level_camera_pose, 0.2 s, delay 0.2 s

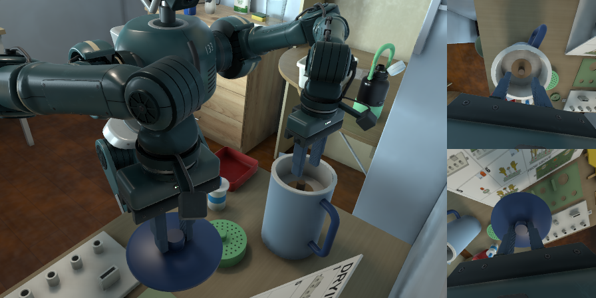R -47 365 314, 1 100 1, -82 1 -58, 26. L 183 413 543, 1 100 0, -76 1 -64, 42. Base. Camera 1387, 3 58 82, 100 -5 0
R488591328501600501418501442026 L546603386501600500424501436042 B500500500

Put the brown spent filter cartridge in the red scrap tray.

R488591328501600501418501442000 L546615386501600500424501435042
